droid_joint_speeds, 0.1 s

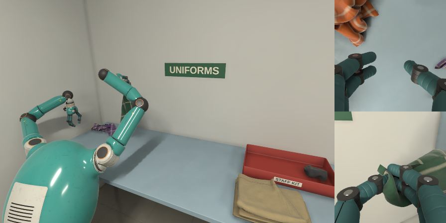R joints 166 62 -71 90 66 -106 -118, 567 -169 509, 88 -23 -41, -40 7 -91, 0, tips 0 -8 146, 12 4 148, -12 6 147. L joints 129 84 -61 99 -72 110 39, 506 282 203, 9 -2 -100, 98 -17 9, 40, tips 0 29 146, 12 -28 147, -12 -28 147. Torso joints 303. Base. Camera -655 -737 735, 92 22 -32, 22 -98 -3

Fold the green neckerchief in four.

[-0.03, 0.09, 0.25, -0.16, -0.47, 0.12, -0.39, 1.00, 0.000, 0.000, 0.000, 0.000, 0.000, 0.000, 0.000, 0.000, 0.000, 0.00, 0.00, 0.00, 0.00, 0.00, 0.00, 0.00, 0.68, 0.000, 0.000, 0.000, 0.000, 0.000, 0.000, 0.000, 0.000, 0.000, 0.000, 0.000, 0.000, 0.00]
